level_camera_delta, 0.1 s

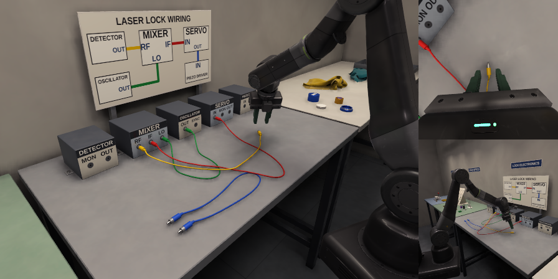R 201 397 975, -1 94 34, 100 0 5, 34. Base. Camera 462, 0 44 90, 100 0 0

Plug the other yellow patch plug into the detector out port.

R500503500500500500500
